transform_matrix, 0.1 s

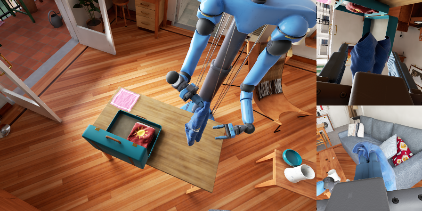R 568 -78 601, 42 90 -7, 91 -42 0, 3. L 485 107 214, 40 -86 -31, 91 42 1, 71. Base. Camera 1084 -144 1310, -50 -17 -85, -38 92 4
right matrix: 0.030 0.906 0.423 0.568 0.063 -0.424 0.903 -0.078 0.998 -0.001 -0.069 0.601; gripper: 0.003
left matrix: -0.122 0.908 0.401 0.485 0.280 0.419 -0.864 0.107 -0.952 0.006 -0.305 0.214; gripper: 0.071
base: 0.000 0.000 0.000

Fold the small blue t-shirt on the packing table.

right matrix: 0.030 0.906 0.422 0.568 0.062 -0.423 0.904 -0.078 0.998 -0.001 -0.069 0.601; gripper: 0.000
left matrix: -0.118 0.915 0.385 0.489 0.282 0.403 -0.871 0.097 -0.952 0.006 -0.305 0.212; gripper: 0.068
